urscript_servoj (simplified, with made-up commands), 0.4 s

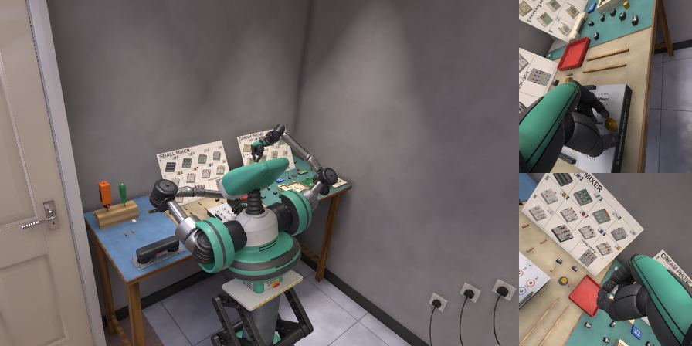R joints 131 79 -80 108 95 -90 21, 470 -334 292, 2 1 -100, 98 17 2, 0, tips 15 42 123, 17 53 126, 7 44 68, -10 41 61, -21 41 55. L joints 120 11 -103 117 68 -53 65, 354 -158 48, 0 0 -100, -60 80 0, 13, tips 15 -27 124, 15 -66 125, 7 -43 74, -10 -40 66, -22 -39 60. Torso joints 190. Base. Camera -785 764 1065, 66 -60 -45, -63 -77 8
right: servoj([2.2850, 1.3721, -1.3929, 1.8801, 1.6529, -1.5653, 0.3706])
right: rq_move(255)
right: set_thumb([0.015, 0.042, 0.123])
right: set_index([0.017, 0.053, 0.126])
right: set_middle([0.007, 0.044, 0.068])
right: set_ring([-0.010, 0.041, 0.061])
right: set_little([-0.021, 0.041, 0.055])
left: servoj([2.0978, 0.1939, -1.7995, 2.0487, 1.1949, -0.9215, 1.1411])
left: rq_move(221)
left: set_thumb([0.015, -0.027, 0.124])
left: set_index([0.015, -0.066, 0.125])
left: set_middle([0.007, -0.043, 0.074])
left: set_ring([-0.010, -0.040, 0.066])
left: set_little([-0.022, -0.039, 0.060])
set_torso([0.190])
set_base([0.000, 0.000, 0.0000])

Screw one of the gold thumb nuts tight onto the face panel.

right: servoj([2.2806, 1.3706, -1.3966, 1.8801, 1.6505, -1.5606, 0.3714])
right: rq_move(254)
right: set_thumb([0.015, 0.045, 0.122])
right: set_index([0.018, 0.050, 0.125])
right: set_little([-0.021, 0.040, 0.055])
left: servoj([2.0240, -0.0785, -1.7081, 1.9227, 1.1635, -1.5895, 2.0006])
left: set_index([0.015, -0.066, 0.126])
left: set_middle([0.007, -0.043, 0.073])
left: set_ring([-0.010, -0.040, 0.065])
set_torso([0.191])
set_base([0.000, 0.000, 0.0003])
